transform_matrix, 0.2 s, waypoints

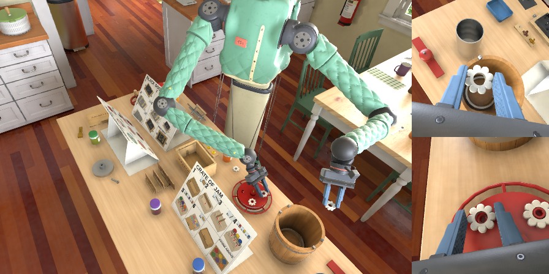R 607 321 849, 32 64 -69, 89 -45 0, 38. L 761 559 1166, 65 13 -75, 21 -98 1, 35. Base. Camera 1440 302 2053, -64 -25 -73, -41 91 5
right matrix: 0.310 0.894 0.324 0.607 0.619 -0.448 0.644 0.321 0.721 0.000 -0.693 0.849; gripper: 0.038
left matrix: 0.729 0.207 0.653 0.761 0.160 -0.978 0.131 0.559 0.666 0.009 -0.746 1.166; gripper: 0.035
base: 0.000 0.000 0.000

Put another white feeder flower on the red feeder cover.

right matrix: 0.311 0.894 0.324 0.607 0.619 -0.449 0.644 0.321 0.721 0.000 -0.693 0.844; gripper: 0.028
left matrix: 0.729 0.207 0.652 0.761 0.160 -0.978 0.131 0.559 0.665 0.009 -0.746 1.166; gripper: 0.001
